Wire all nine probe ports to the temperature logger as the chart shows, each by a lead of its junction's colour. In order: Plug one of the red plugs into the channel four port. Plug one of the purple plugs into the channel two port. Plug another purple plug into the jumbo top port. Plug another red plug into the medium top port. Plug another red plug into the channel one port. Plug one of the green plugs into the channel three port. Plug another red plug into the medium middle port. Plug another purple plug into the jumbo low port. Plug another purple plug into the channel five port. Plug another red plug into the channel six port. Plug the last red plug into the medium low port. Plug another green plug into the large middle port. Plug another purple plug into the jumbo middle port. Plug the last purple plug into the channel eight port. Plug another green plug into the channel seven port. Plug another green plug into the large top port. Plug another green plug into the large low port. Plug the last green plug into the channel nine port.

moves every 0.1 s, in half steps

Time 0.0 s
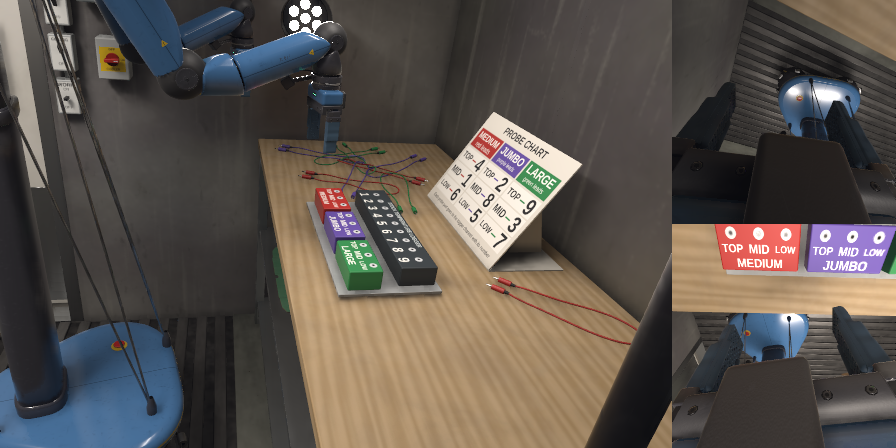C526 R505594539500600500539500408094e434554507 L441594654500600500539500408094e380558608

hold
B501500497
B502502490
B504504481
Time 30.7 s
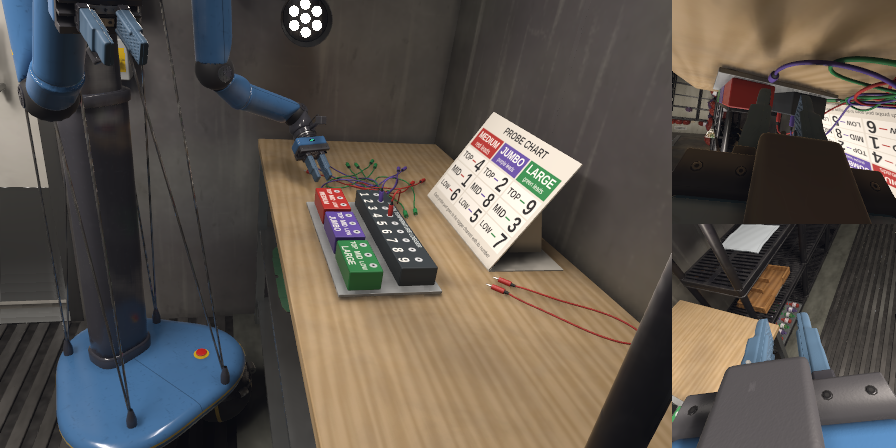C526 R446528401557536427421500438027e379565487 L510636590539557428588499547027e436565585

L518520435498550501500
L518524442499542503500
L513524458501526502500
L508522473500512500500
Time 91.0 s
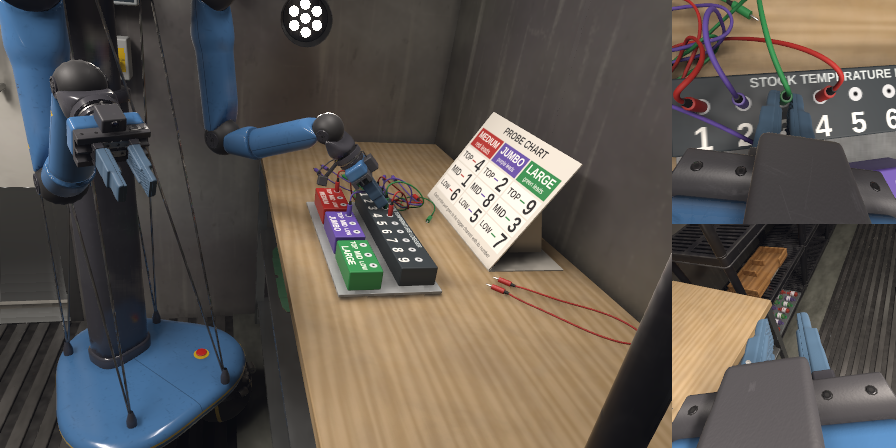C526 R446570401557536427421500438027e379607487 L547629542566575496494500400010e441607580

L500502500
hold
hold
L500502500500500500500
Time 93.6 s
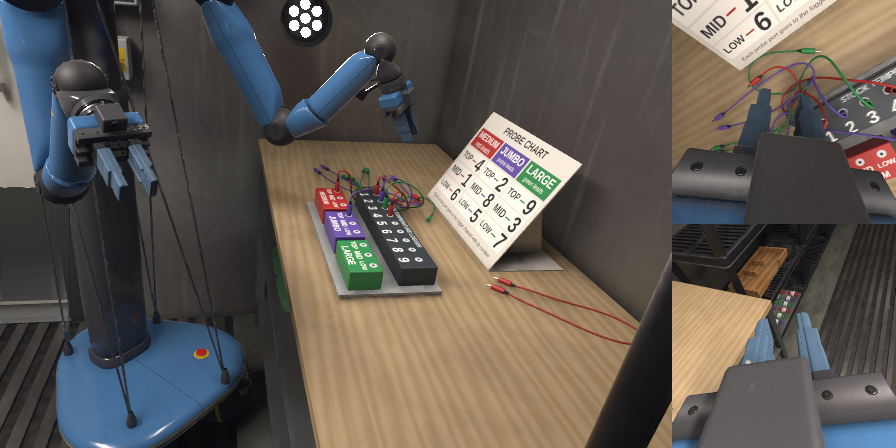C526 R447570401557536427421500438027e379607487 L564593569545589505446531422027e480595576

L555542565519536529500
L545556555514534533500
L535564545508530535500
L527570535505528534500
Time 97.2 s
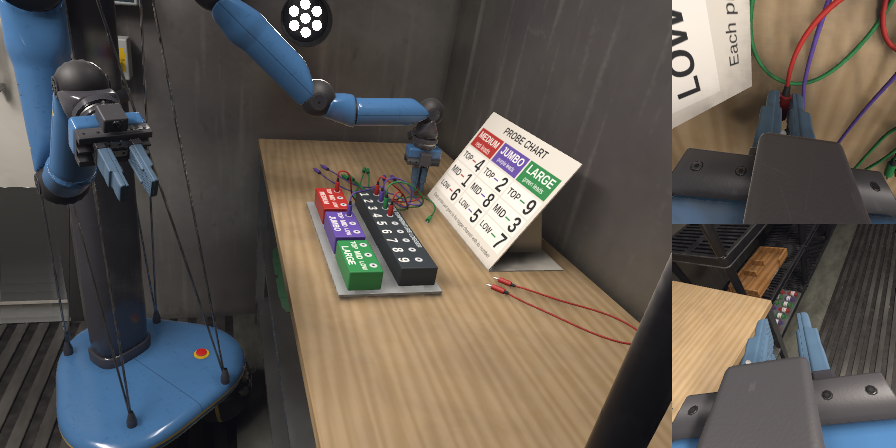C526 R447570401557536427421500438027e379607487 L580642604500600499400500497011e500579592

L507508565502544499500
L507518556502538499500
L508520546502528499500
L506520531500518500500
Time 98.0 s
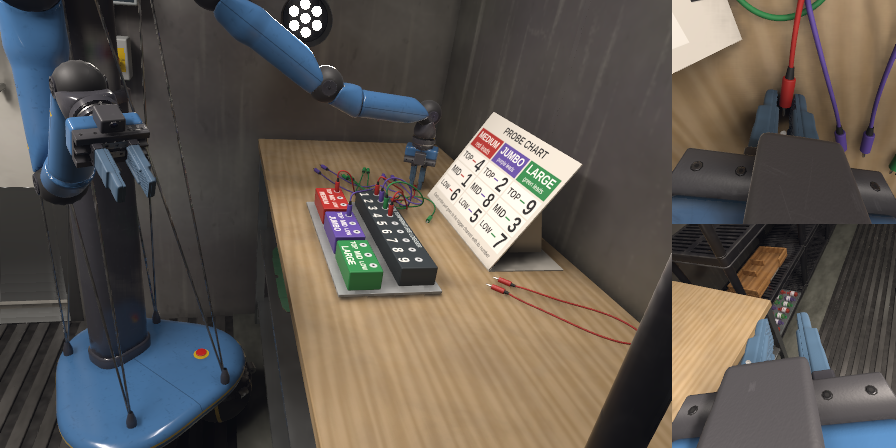C526 R446570401557536427421500438027e379607487 L582646617500600503403500526013e506571599

L500504504535500489500
L499502503543498487500
L499502503546498488500
L499502503546500488500
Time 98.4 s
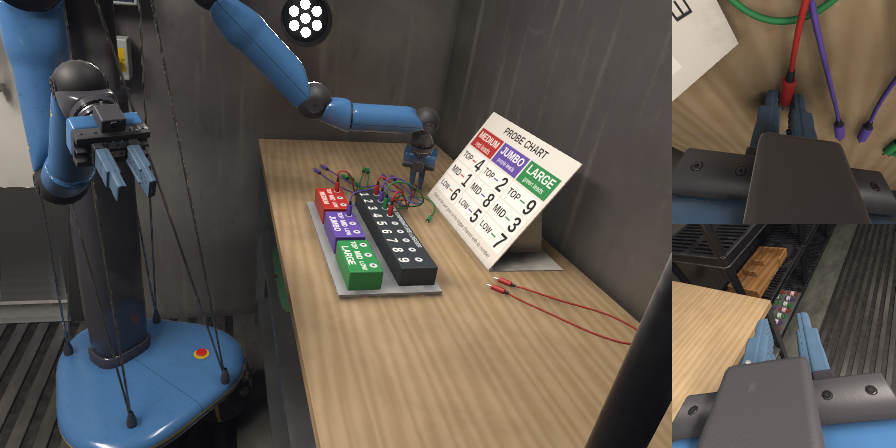C526 R446570401557536427421500438027e379607487 L582645617510594534403500526013e498581591

L500502504544500489500
L500504504544498489500
L500504504544498489500
L499506503544500489500
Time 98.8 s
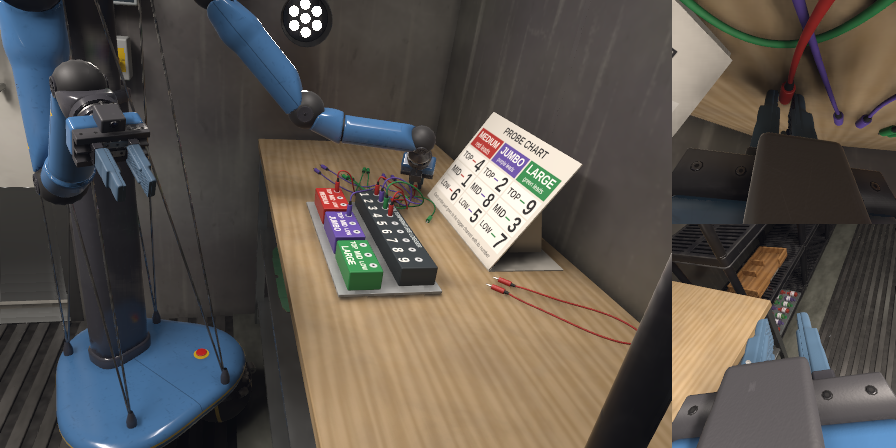C526 R446570401557536427421500438027e379607487 L582644617516579560403500526013e494585583

L500508504541500488487
L500510504526500492500
L500510504
hold
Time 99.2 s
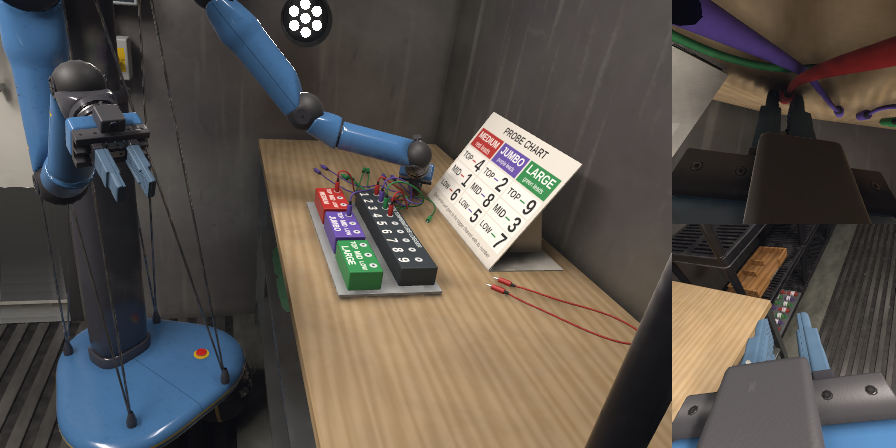C526 R446570401557536427421500438027e379607487 L582644617520564574403500526011e493585579

hold
hold
hold
hold
L503502501500500500500
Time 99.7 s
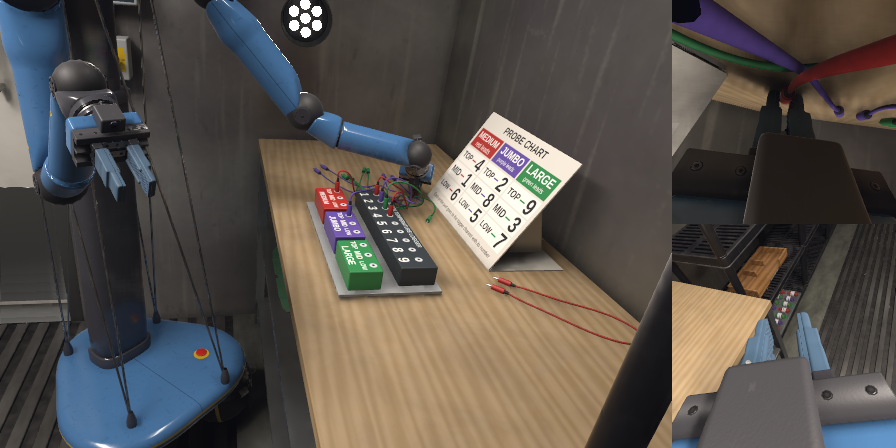C526 R446570401557536427421500438027e379607487 L582644617520564574403500526011e493585579

hold
hold
hold
hold
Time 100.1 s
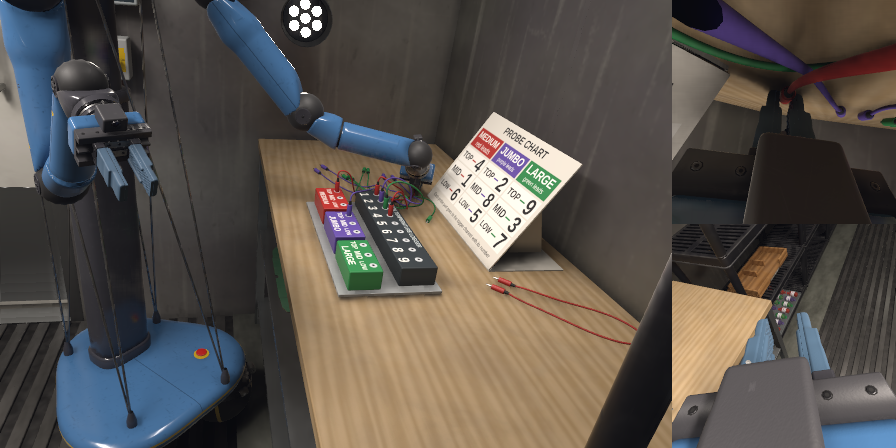C526 R447570401557536427421500438027e379607487 L582644617520564574403500526011e493585579

L500500500
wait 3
L500500500500500500516
hold
hold
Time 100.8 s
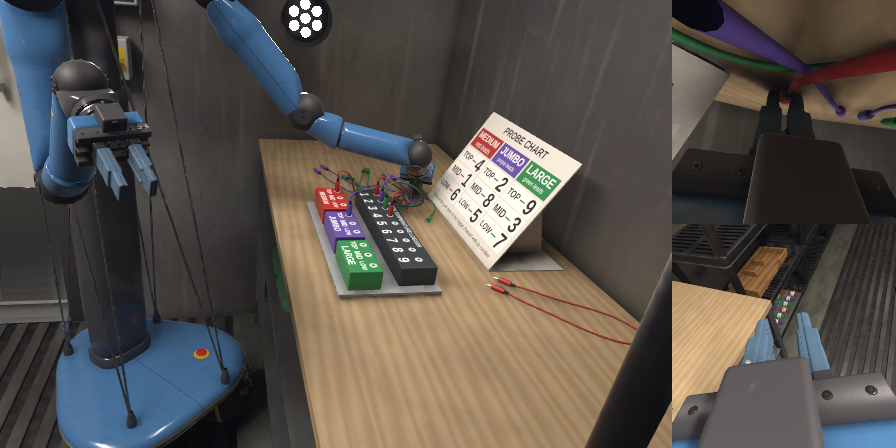C526 R447570401557536427421500438027e379607487 L582644617520564574403500526011e493585579

hold
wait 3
L498502501
L498504504
L498506504
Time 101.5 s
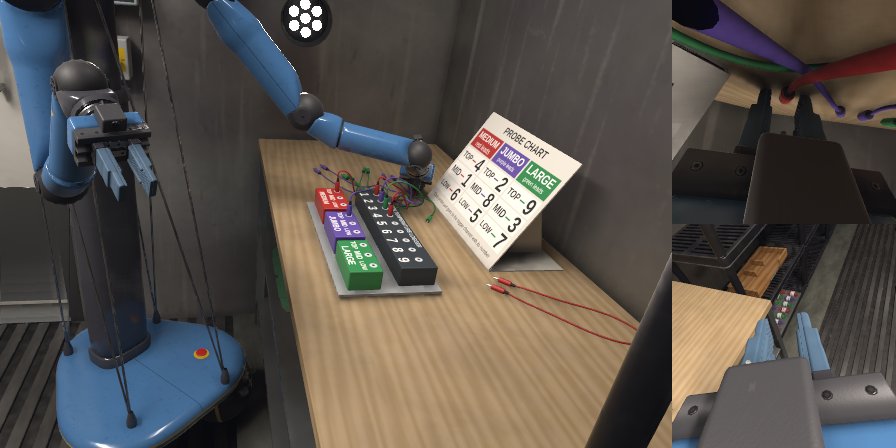C526 R446570401557536427421500438027e379607487 L582644617520564574403500526026e493586579

hold
hold
L495506496498498501500
L495504487
L494504481497500502500
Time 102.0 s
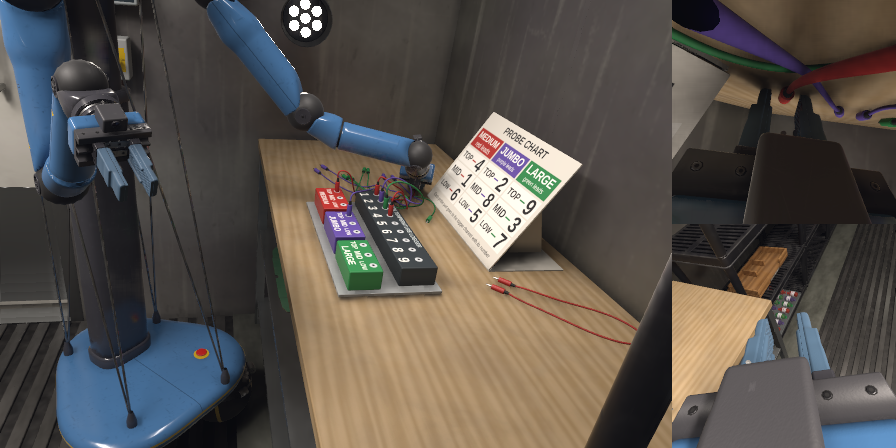C526 R447570401557536427421500438027e379607487 L582644617520564575403500525027e493585579

L493504479
L495506482
L497508490498500501473
hold
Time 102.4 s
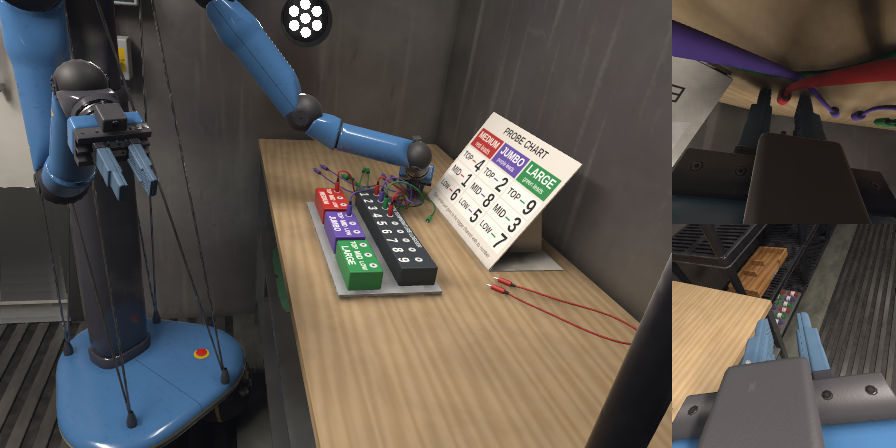C526 R446570401557536427421500438027e379607487 L581644614520564574403500525027e493586578

hold
hold
hold
hold
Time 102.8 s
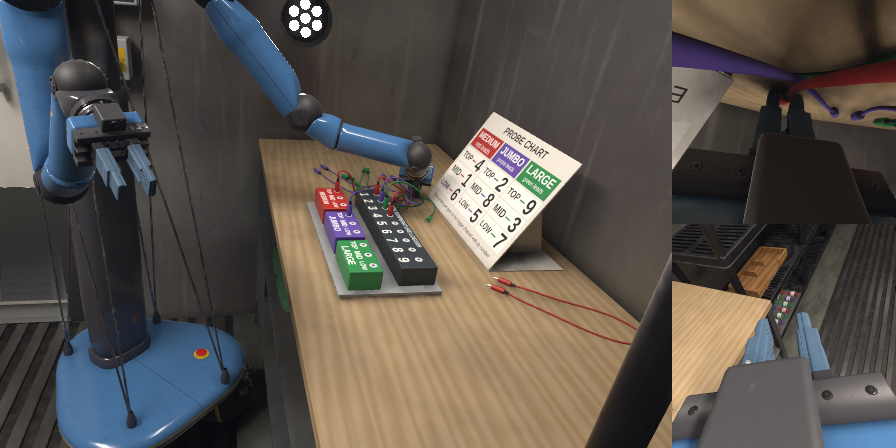C526 R446570401557536427421500438027e379607487 L581644614520564574403500525011e493586578

hold
hold
L501502502500500500500
hold
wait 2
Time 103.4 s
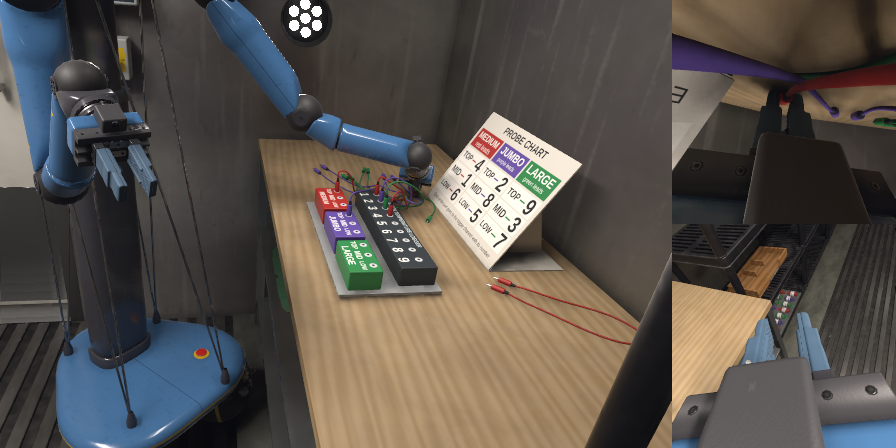C526 R446570401557536427421500438027e379607487 L581644614519564575403500525011e493586578

L500500500
hold
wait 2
L500500500500500500516
hold
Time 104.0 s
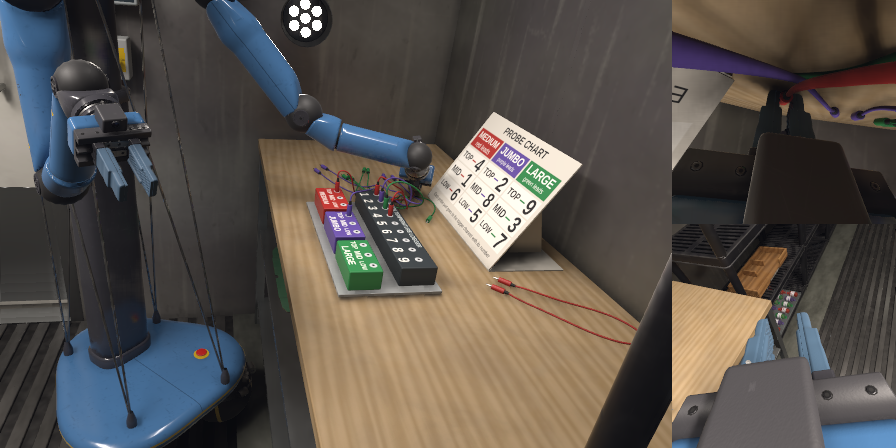C526 R447570401557536427421500438027e379607487 L581644614520564574403500525012e492586578

hold
hold
hold
L498500501498500501500
hold
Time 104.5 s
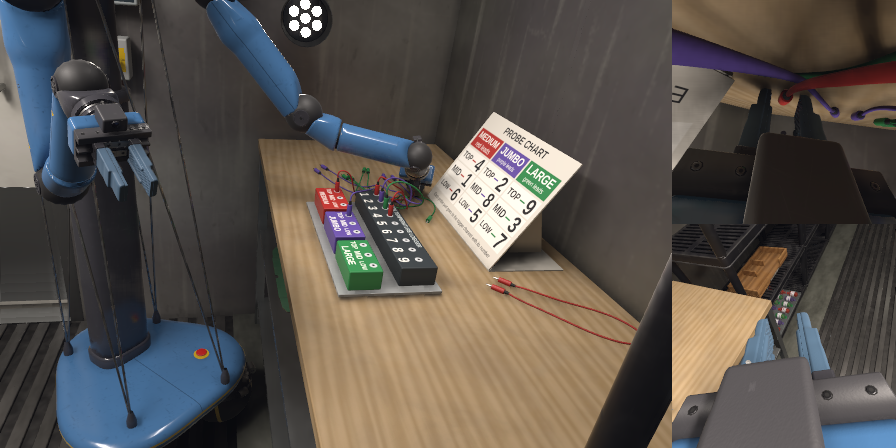C526 R447570401557536427421500438027e379607487 L581644614519564574403500525027e492586578

L497502499498500501500
hold
hold
L500500496500500500500
L499500494
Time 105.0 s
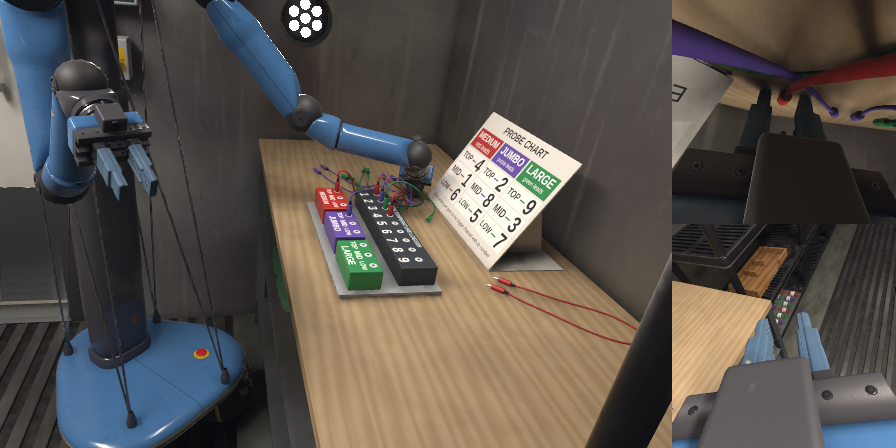C526 R447570401557536427421500438027e379607487 L581644614519565574403500525027e492586578

hold
L501502497
L501502497500500500473
hold
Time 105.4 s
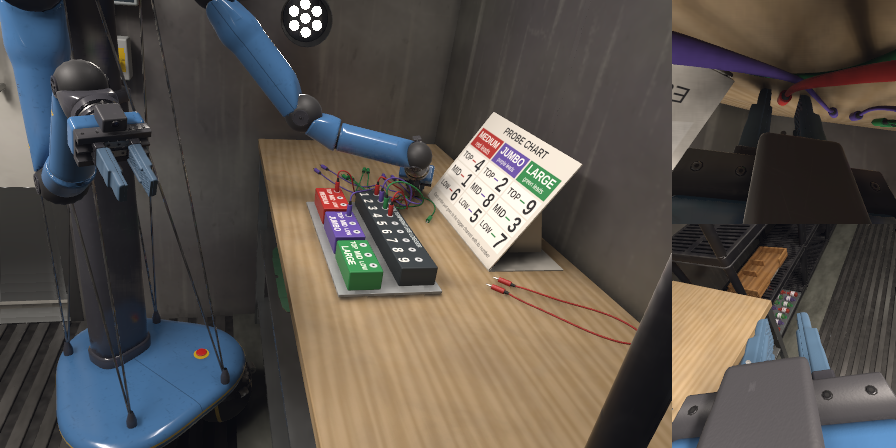C526 R446570401557536427421500438027e379607487 L581644613519565574403500525026e492586578

hold
hold
hold
hold
hold
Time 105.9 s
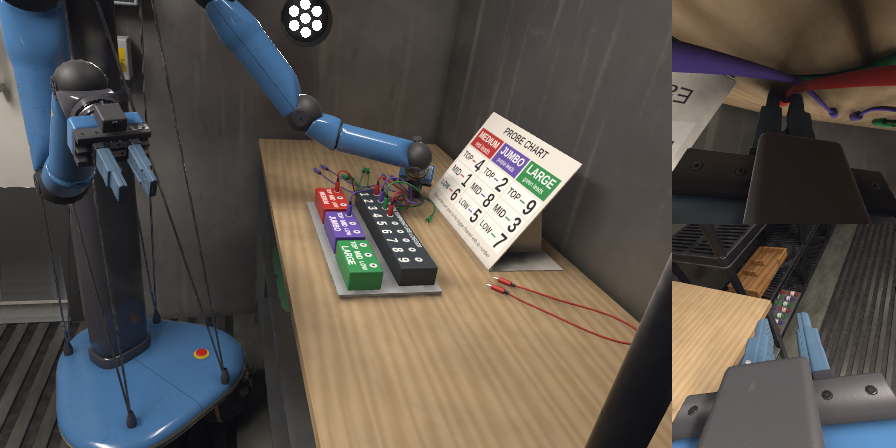C526 R446570401557536427421500438027e379607487 L581644613519564574403500525011e492586577

hold
L501486502
L501468502
L507448501499498494500
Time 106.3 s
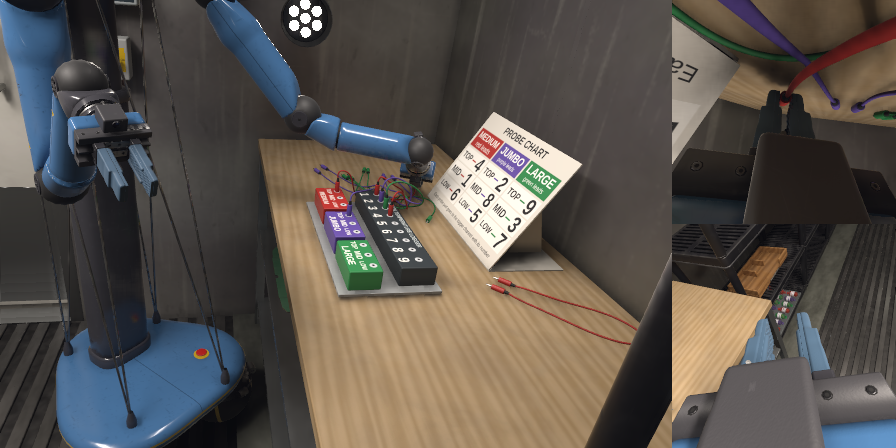C526 R447570401557537427421500438027e379607487 L581639613520565573403500525011e491587578

L514434497496494489500
L524422493494490481500
L534414487489486472500
L543412475485480465500
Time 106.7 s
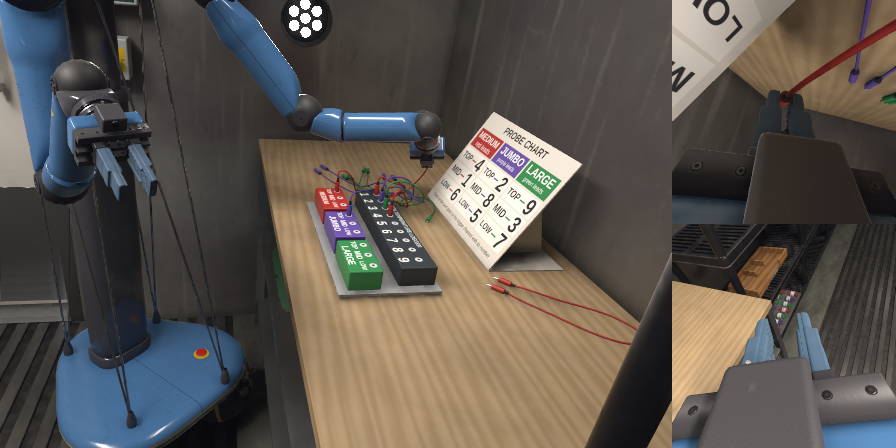C526 R447570401557536427421500438027e379607487 L587622610525566571403519516011e492586577

L548412466481478462500
L536422450477478460500
L520432434475476457500
L497448421474474457500
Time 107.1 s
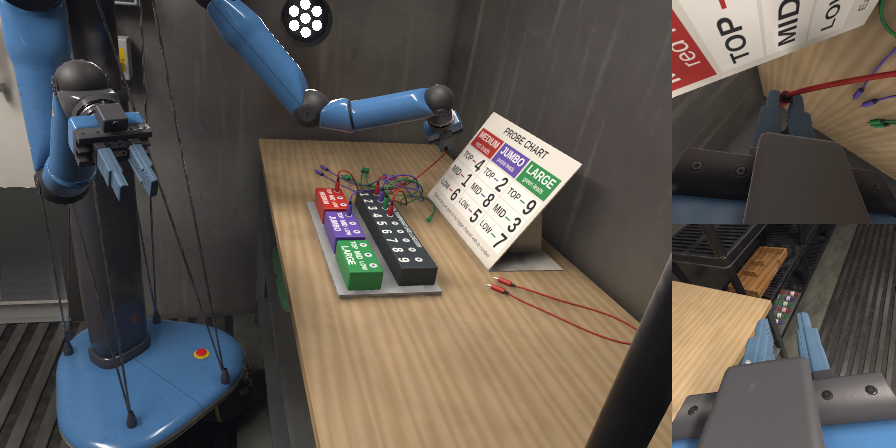C526 R447570401557536427421500438027e379607487 L594605598534569564413550493011e497582574

L474462418472472458500
L457478421468472460500
L448486424466472460500
L439492429464472461500
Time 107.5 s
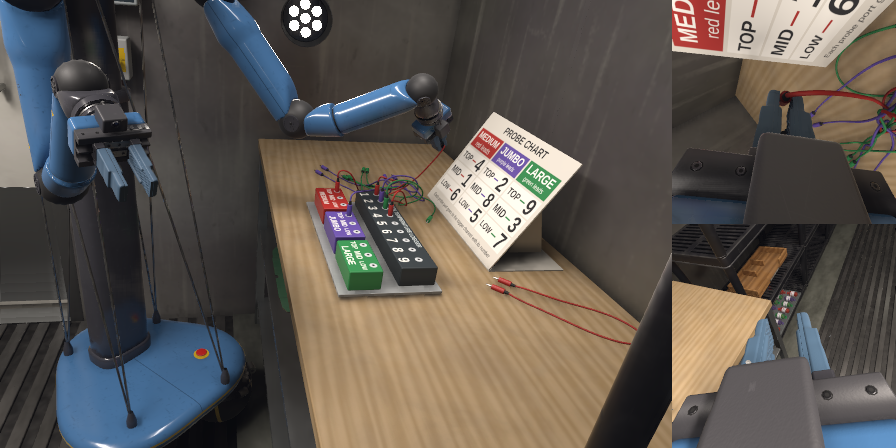C526 R447570401557537427421500438027e379607487 L584600580544572554437568462011e489588569

L434496432463472463500
L430498436462472466500
L427500440459472468500
L421502446457472469500
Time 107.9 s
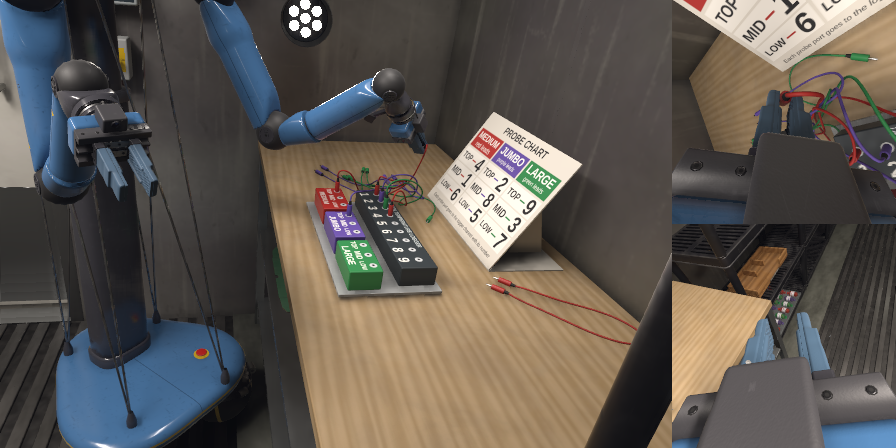C526 R447570401557536427421500438027e379607487 L568600566553574542467564431011e475596567

L417502451456472472500
L414502457457472474500
L408502463457472476500
L403506467457474481500
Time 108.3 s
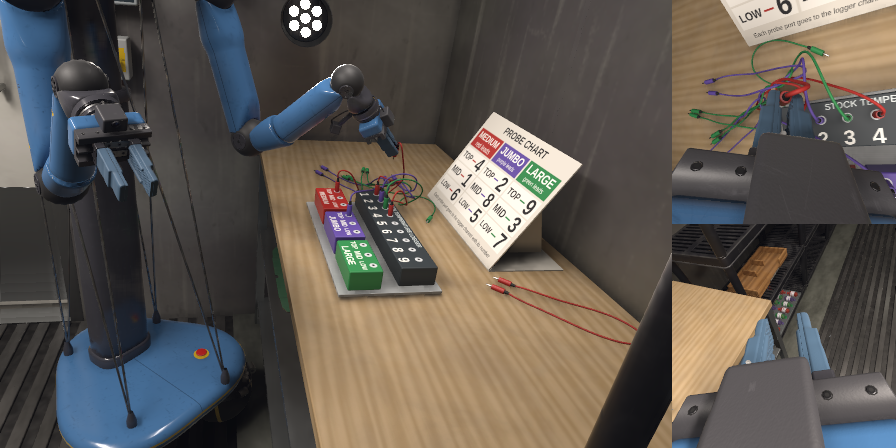C526 R447570401557536427421500438027e379607487 L549600557560575530494541409011e459603570

L402510473458476482500
L403518479460478486500
L406526484465480490500
L419538491470484492500
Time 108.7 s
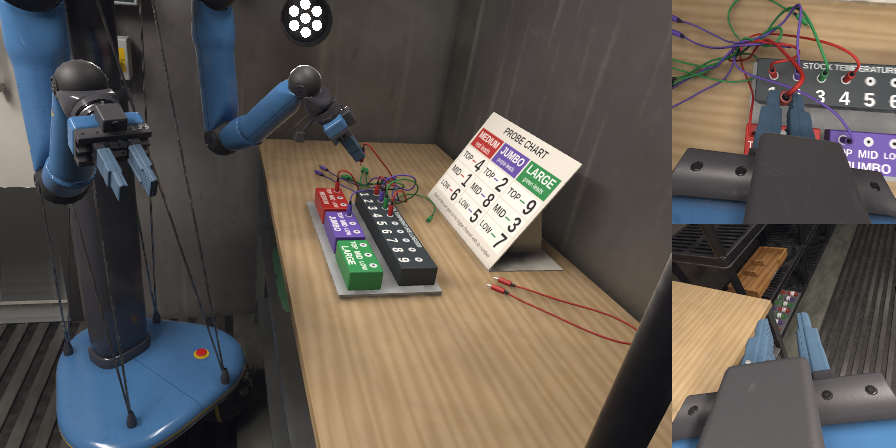C526 R447570401557536427421500438027e379607487 L528604553563575518513513402011e441607579

L437548494475488493500
L457550497482492496500
L474550499488496500500
L486544499495498498500
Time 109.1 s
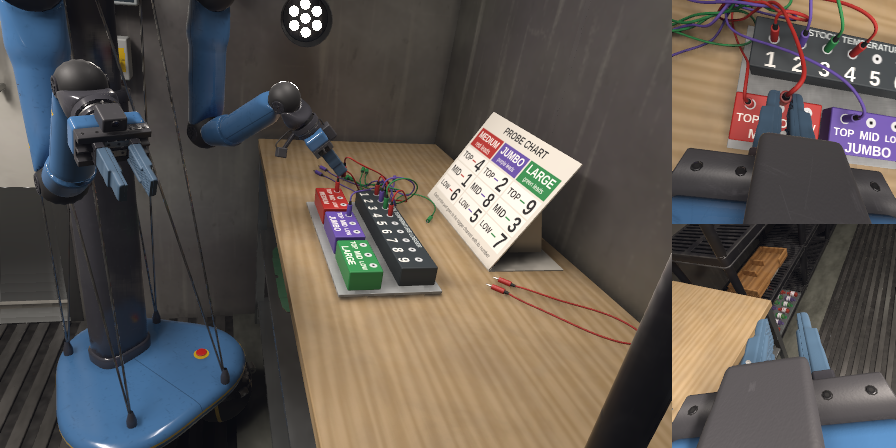C526 R446570401557536427421500438027e379607487 L520614552564575513518501402011e427607589

L495534498
L497518499500500500500
hold
hold
hold
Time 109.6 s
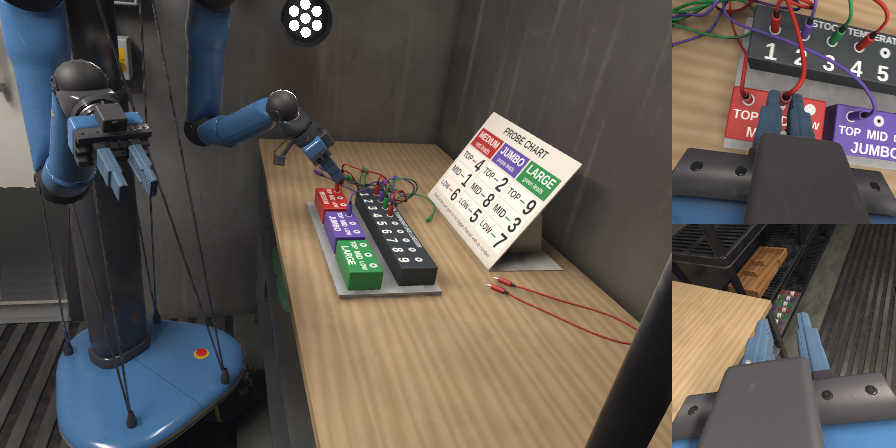C526 R447570401557536427421500438027e379607487 L519619552565575512519500402011e424606592

hold
L500510500
L502518499
L502520499
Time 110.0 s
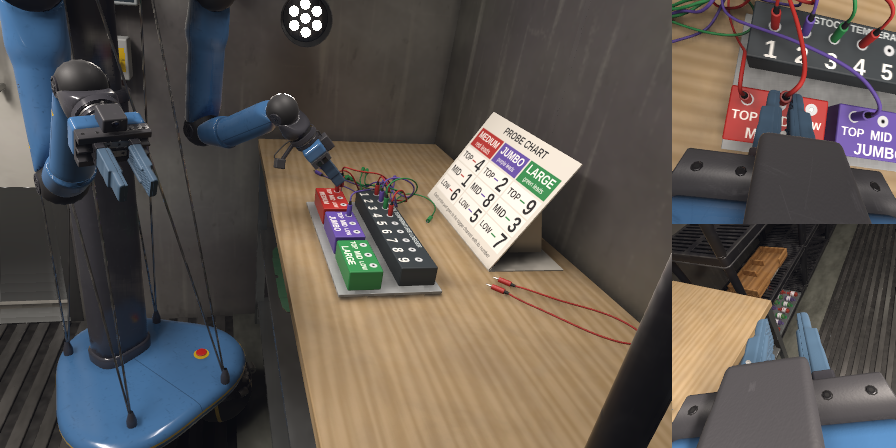C526 R447570401557536427421500438027e379607487 L519621552565575513519500402011e424606592

L500520500
L498518501
L500514500
L500512500
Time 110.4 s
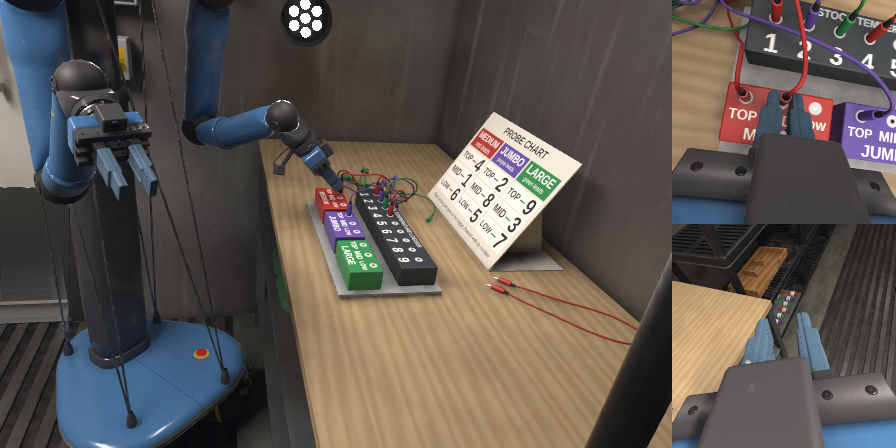C526 R447570401557536427421500438027e379607487 L519625552565575513519500402011e423606593

L500510500
hold
hold
hold
L501510502
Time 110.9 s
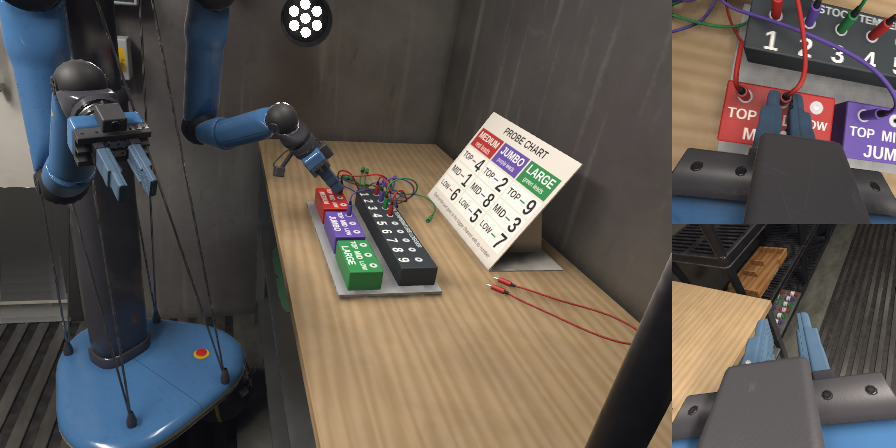C526 R446570401557536427421500438027e379607487 L519626552565575512519500402011e422606593

L501518502501500502500
L499524503502500503500
L498528504504500507500
L498528504
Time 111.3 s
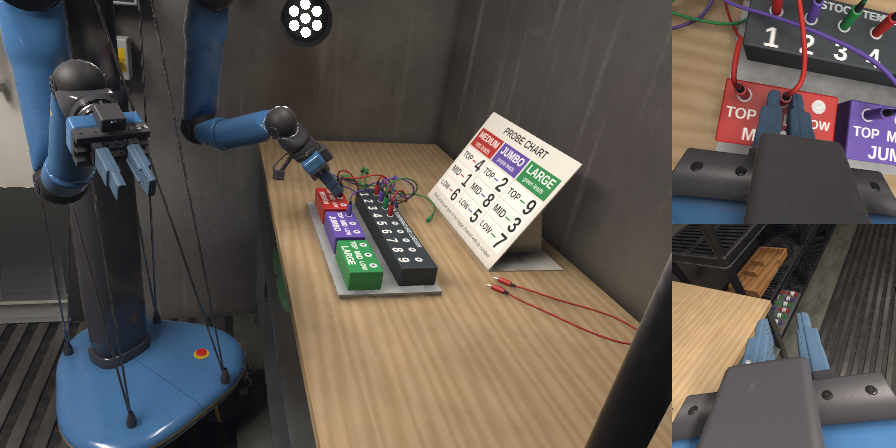C526 R446570401557536427421500438027e379607487 L519629552565575513519501402011e422606594

L498522504502500508500
L498522504
L498520504
L499512503500500504500
L501504502498500501500
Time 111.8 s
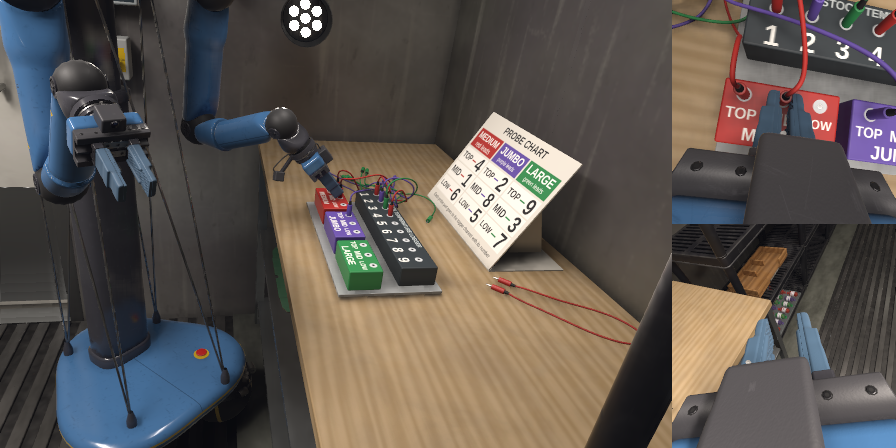C526 R446570401557536427421500438027e379607487 L519629552565575513519501402011e422606594

L501502502
hold
hold
L500502500500500500516
hold
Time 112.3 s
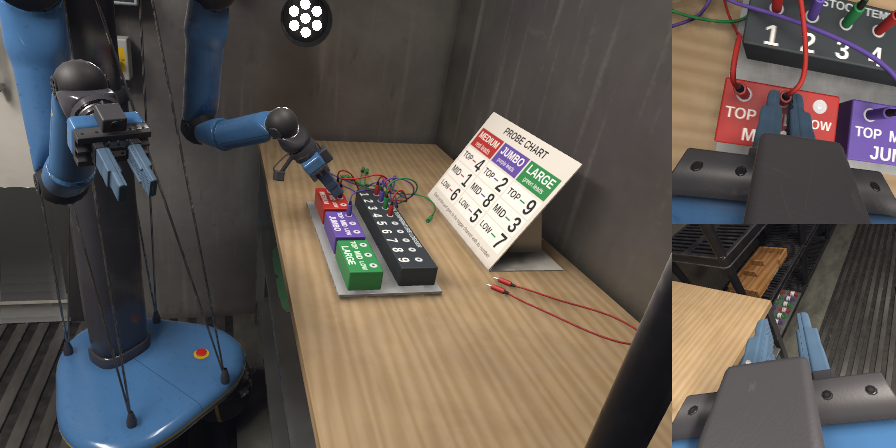C526 R446570401557536427421500438027e379607487 L519629552565575513519500402011e422606594

hold
hold
hold
hold
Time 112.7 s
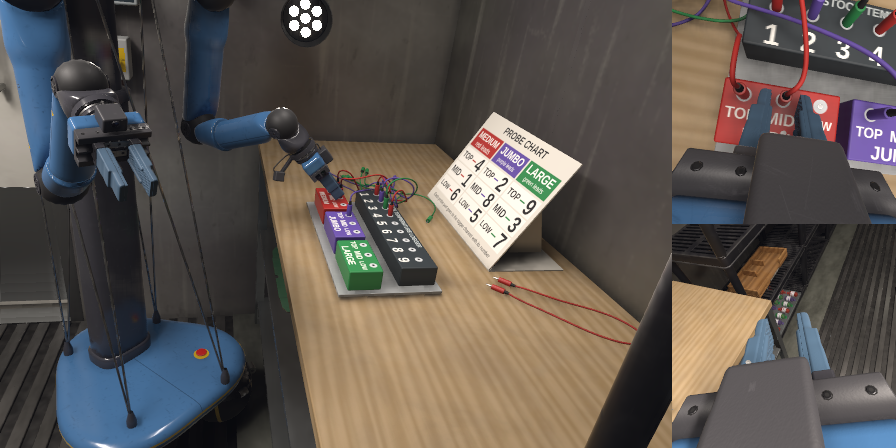C526 R447570401557536427421500438027e379607487 L519629552564575513519501402027e422606594

L493490499
L477474497
L474460494
L485452497
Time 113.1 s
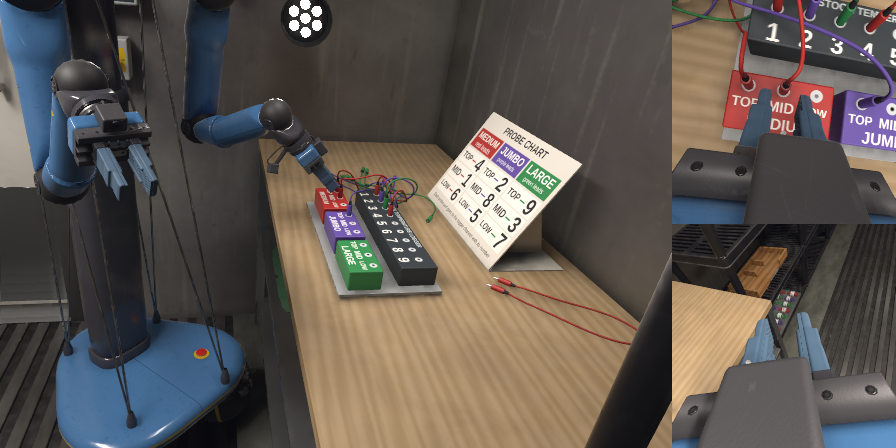C526 R447570401557536427421500438027e379607487 L515623551565575512518500402027e422606595

L493444499
L495436498
L495432498503498501500
L496436498
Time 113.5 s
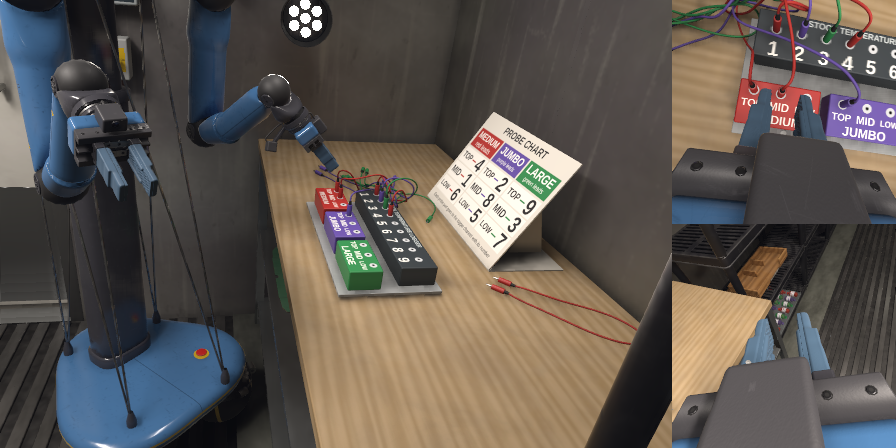C526 R447570401557536427421500438027e379607487 L514609551564575514519501402027e426607591

L497444499501500502500
L499454498
L500470500
L500486500
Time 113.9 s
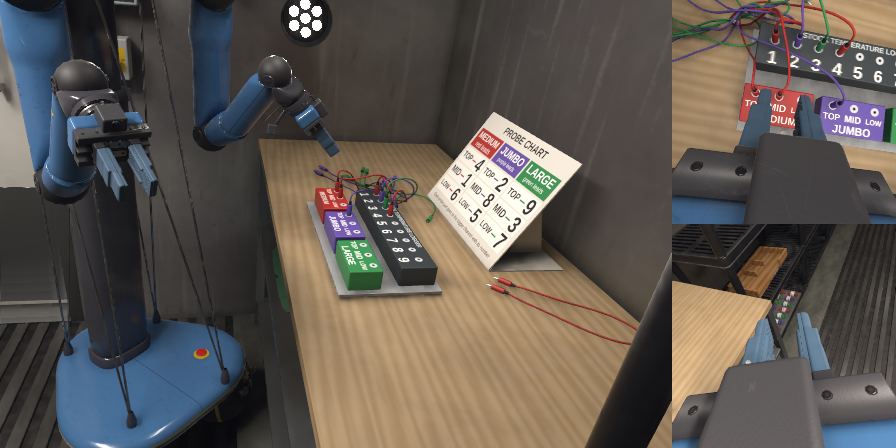C526 R447570401557536427421500438027e379607487 L513600551564576513519502402027e432607586

hold
hold
hold
R500496500 L500496500
R500484500e500484500 L500484500e502484499
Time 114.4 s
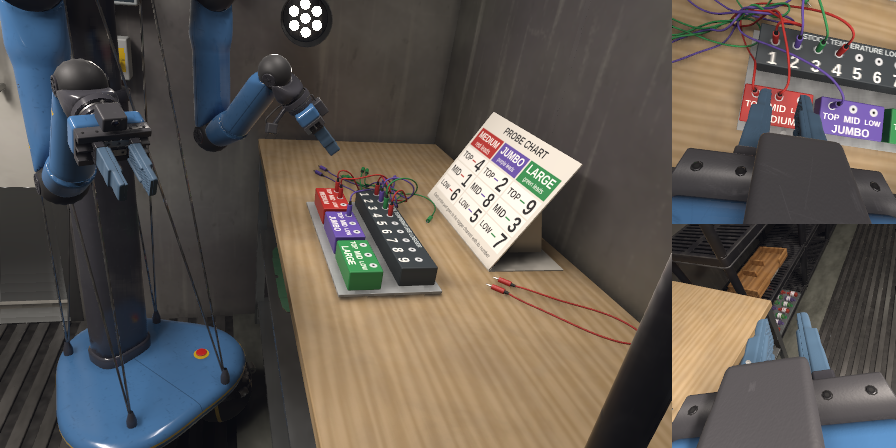C526 R447569401557537427421500438027e379607487 L513599551564576514519502402027e433607585

R500466500e498466501 L500468500e500466500
R500452500e501456497 L501454502e503458498
R498450501e503458494 L499450503e506458494
R498454501e502460496 L498454501e504460495
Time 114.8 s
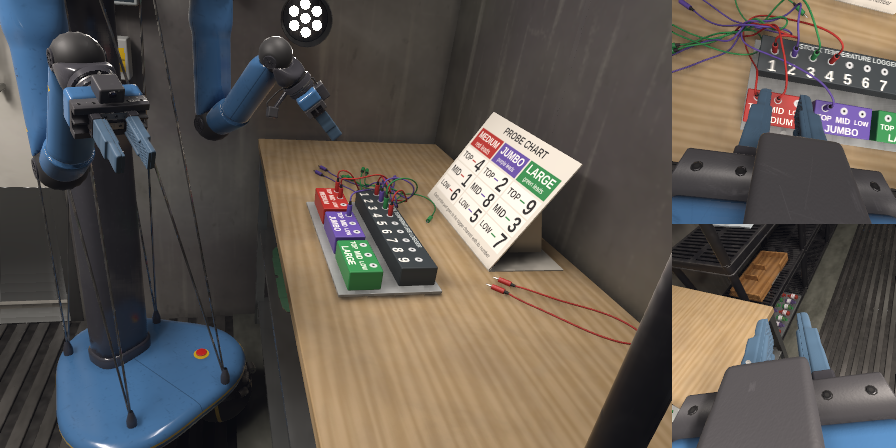C526 R446559401557536427421500438027e380599486 L513589551564576513519502402027e433599584

R500458500e500460500 L500460500e502460499
R502460499e500460500 L500460500e502460499
R500462500e498460501 L500462500e500460500
R500472500e492462509 L500474500e492460507
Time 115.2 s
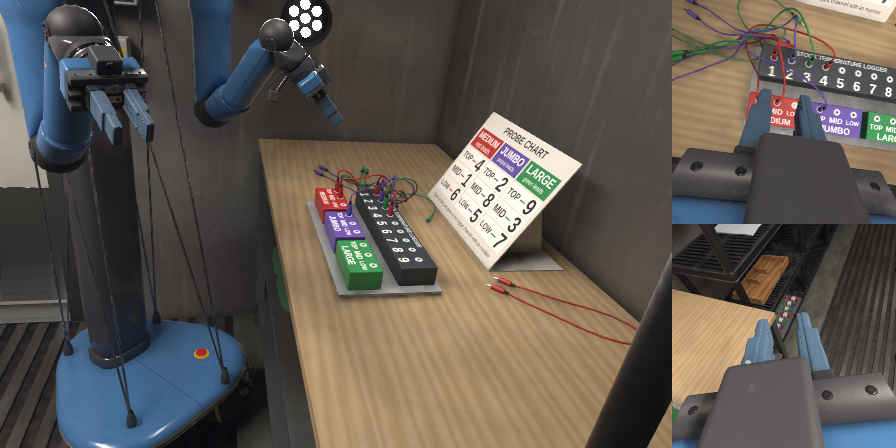C526 R447552401557537427421500438027e380590486 L513581551564576514519502402027e433590584

Re492478509 L500490500e492476507
hold
hold
hold
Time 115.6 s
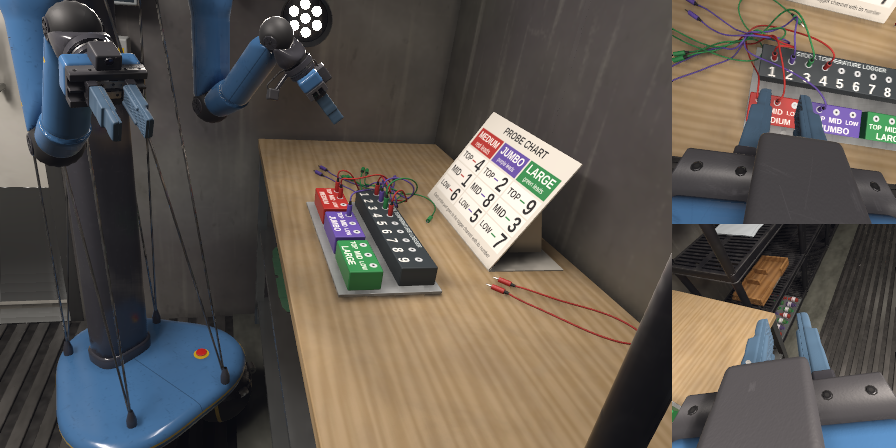C526 R447550401557536427421500438027e379587487 L513580551564576514519502402027e432587585

hold
L505488513506502503500
L514480529516504507500
L522480547523508508500
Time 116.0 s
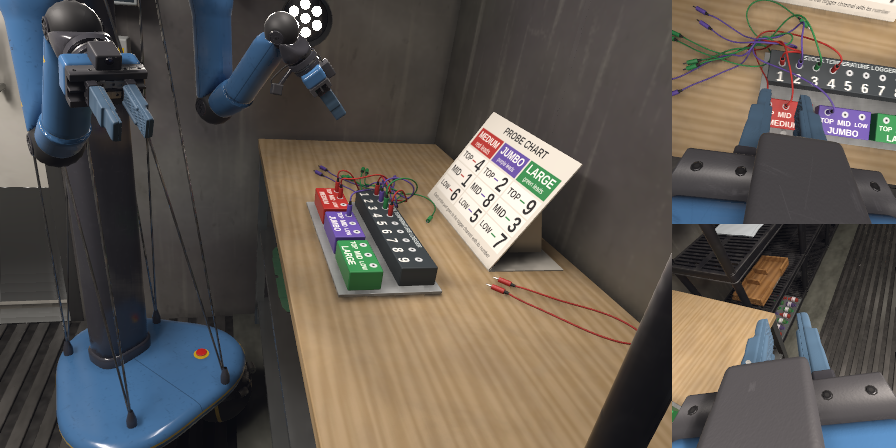C526 R447550401557536427421500438027e379587487 L515578554562577517517508402027e435587583

L527484563530512508500
L524490578536516512500
L517496591543518515500
L502506598547518522500
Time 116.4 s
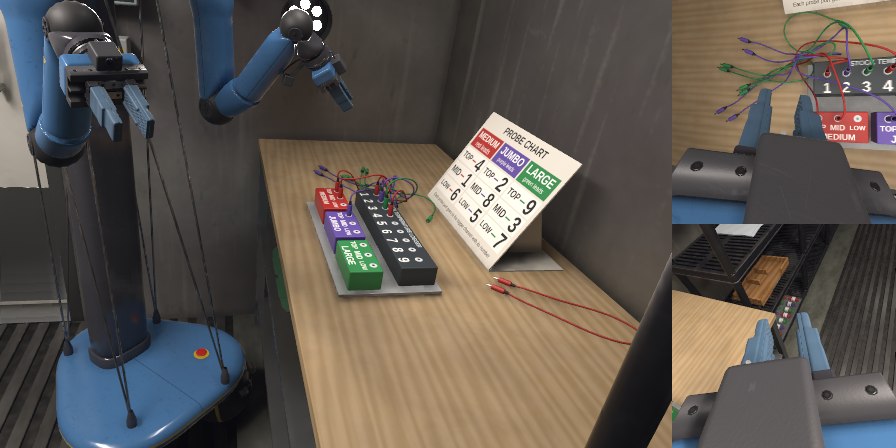C526 R447550401557536427421500438027e379587487 L520576573557576532501539408027e437587582

L492516599548518528500
L493530589547518538500
L495546576544516546500
L499560563541516552500
